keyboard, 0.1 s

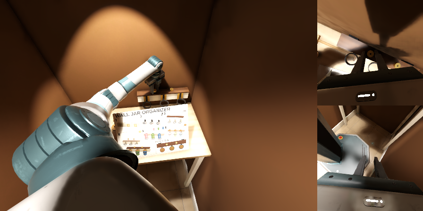R 218 949 -123, -24 81 54, 85 -10 52, 30. L -29 639 768, -4 96 27, 76 -15 63, 35. Base. Head 48 46. Camera 1650, 0 72 69, 100 0 0

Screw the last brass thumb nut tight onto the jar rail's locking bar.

L> x13
